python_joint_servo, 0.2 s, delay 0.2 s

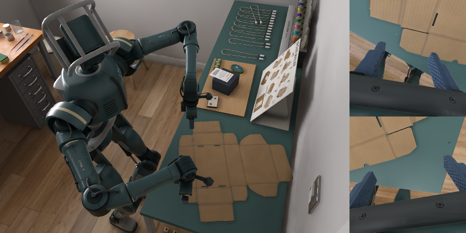R joints 80 45 -80 90 -88 89 -151, 497 -204 145, -6 16 -99, 26 -95 -17, 110. L joints 103 39 -111 114 -86 75 -86, 404 139 135, 0 0 -100, 36 -93 0, 70. Torso joints 397. Base. Camera 700 -740 1220, -26 61 -75, 94 34 -5
right.servo_j([1.401, 0.777, -1.396, 1.567, -1.534, 1.559, -2.628])
right.gripper.move(0.110)
left.servo_j([1.797, 0.676, -1.935, 1.987, -1.499, 1.302, -1.501])
left.gripper.move(0.070)
torso.move(0.397)
base.move(0.000, 0.000, 0.000)

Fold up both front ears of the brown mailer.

right.servo_j([1.512, 0.618, -1.562, 1.475, -1.601, 1.534, -2.635])
left.servo_j([1.796, 0.676, -1.936, 1.986, -1.499, 1.300, -1.502])
